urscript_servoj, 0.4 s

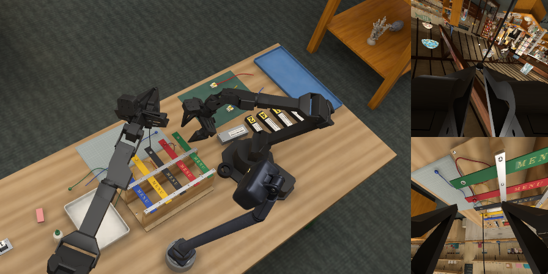R joints 30 -38 137 21 53 -40, 254 -290 987, 28 49 -82, -88 48 -1, 66. L joints 69 22 52 -5 10 22, 300 -144 1289, 37 -92 11, 90 32 -30, 11. Camera -257 546 2343, 27 -52 -81, -76 -63 15
servoj([0.5277, -0.6608, 2.3860, 0.3674, 0.9167, -0.6999]) # right
rq_move(0) # right
servoj([1.2026, 0.3898, 0.8990, -0.0838, 0.1694, 0.3867]) # left
rq_move(214) # left

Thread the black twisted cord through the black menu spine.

servoj([1.2028, 0.3866, 0.9175, -0.0864, 0.1535, 0.3896]) # left
rq_move(224) # left
